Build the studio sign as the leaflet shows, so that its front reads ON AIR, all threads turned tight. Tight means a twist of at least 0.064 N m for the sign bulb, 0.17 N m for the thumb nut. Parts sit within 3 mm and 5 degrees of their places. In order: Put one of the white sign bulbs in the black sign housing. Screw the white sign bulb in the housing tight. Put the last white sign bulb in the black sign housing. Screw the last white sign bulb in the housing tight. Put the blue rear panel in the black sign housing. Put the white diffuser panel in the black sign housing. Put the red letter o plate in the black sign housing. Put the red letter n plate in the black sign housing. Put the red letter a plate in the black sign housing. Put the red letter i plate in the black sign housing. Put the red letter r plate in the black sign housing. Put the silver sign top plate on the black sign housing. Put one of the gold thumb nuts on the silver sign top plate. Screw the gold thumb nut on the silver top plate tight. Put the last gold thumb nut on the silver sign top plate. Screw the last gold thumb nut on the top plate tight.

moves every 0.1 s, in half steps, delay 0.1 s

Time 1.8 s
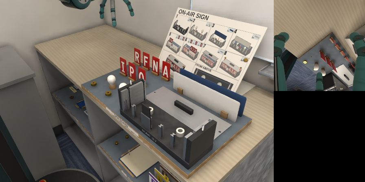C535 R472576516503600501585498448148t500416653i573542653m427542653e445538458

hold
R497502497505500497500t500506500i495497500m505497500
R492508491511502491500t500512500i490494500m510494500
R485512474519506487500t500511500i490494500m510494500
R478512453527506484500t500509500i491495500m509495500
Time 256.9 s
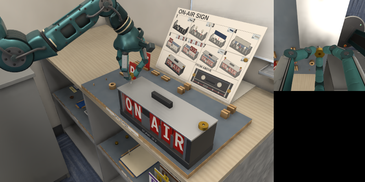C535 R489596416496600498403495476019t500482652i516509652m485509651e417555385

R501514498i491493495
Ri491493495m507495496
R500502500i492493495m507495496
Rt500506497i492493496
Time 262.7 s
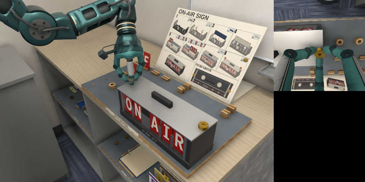C535 R489600416500600500489500599019t500483651i515509652m484509651e431544398

Rt500504498i493496497m507496497
Rt500503499i494497498m505497498
R502498501500498500500t500501499i498499499m502499499
R500500500500492500500t500500499i500500499m500500499
R500500500500472500500t500499500i501500500m499500500
R499500502500448500500t500498500i501501500m499501500
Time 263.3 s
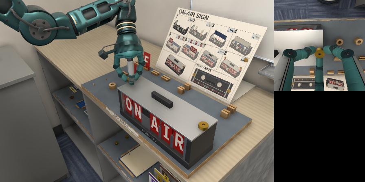C535 R489599416500600500484500599022t500481651i517510652m483510652e430545398

R500500500500420500500t500498500i501501500m498501500
R498500499500398500500t500498500i502501500
R498500499502388501500i501501499
R499500497500388500500
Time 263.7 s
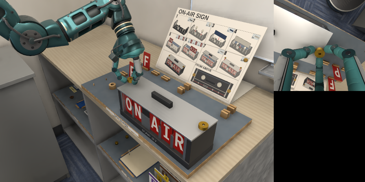C535 R489599416499600500436500577026t500479652i519511652m482510652e423550394

R499502497500388500500
R501502498500390500500t500499500i501501500m499501500
R503500499501408498500t500498501i501501501m498501501
R501500498501432498500
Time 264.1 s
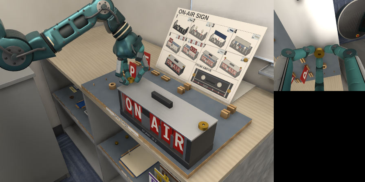C535 R489600416499600499400499495028t500478652i520511651m481511652e415556384

R501500498501464498500
R500500500500488500500t500499500
hold
hold
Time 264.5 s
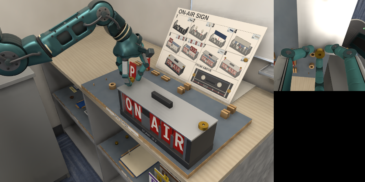C535 R489599416500600500404500472030t500477652i521512652m480512653e414557383

Rt500503500i498499500m503498500
R499500497502502501500t500505500i496498500m505497500
R499500497502506501500i496498500
R498500499500510500500t500501499i498499499m502499499
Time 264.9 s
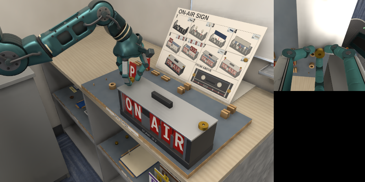C535 R489599416500600500403500474024t500480652i518510652m482510653e414557383

R500500500500528500500t500504498i494497497m507496496
R500500500500552500500t500505497i493496496m508495495
R500500500497580501500t500504499i496497498m506496497
R500500500497602501500t500505498i494497497m508496496
